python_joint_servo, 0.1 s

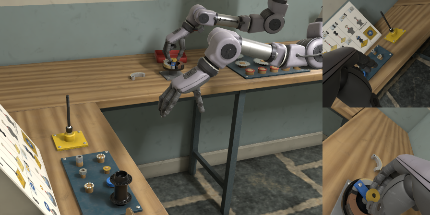R joints 2 6 96 9 -61 -5, 495 -298 865, 0 -1 -100, 100 9 0, 21, tips 14 29 124, 22 65 125, 5 64 125, -12 42 56, -28 40 51. L joints 22 22 83 23 -68 -3, 592 424 959, 0 0 -100, -100 0 0, 96, tips 15 12 123, 26 -105 124, 5 -106 125, -16 -106 122, -40 -102 103. Torso joints 570. Base. Camera 836 1590 1524, -14 -89 -43, -99 13 5
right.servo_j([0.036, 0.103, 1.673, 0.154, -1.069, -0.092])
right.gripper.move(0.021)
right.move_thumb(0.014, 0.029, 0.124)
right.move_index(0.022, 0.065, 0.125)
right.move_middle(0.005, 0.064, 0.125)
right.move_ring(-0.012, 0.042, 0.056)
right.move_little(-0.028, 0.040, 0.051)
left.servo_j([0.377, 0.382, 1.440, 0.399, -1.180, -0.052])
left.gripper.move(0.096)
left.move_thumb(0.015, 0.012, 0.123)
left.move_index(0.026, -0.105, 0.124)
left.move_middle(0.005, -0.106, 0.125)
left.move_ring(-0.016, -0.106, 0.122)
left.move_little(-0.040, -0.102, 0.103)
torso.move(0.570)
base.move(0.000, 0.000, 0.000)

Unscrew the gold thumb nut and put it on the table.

right.servo_j([0.098, 0.242, 1.631, 0.601, -1.184, -0.608])
right.gripper.move(0.006)
right.move_thumb(0.016, 0.045, 0.119)
right.move_index(0.021, 0.056, 0.122)
right.move_middle(0.005, 0.056, 0.122)
left.servo_j([0.377, 0.383, 1.439, 0.399, -1.180, -0.053])
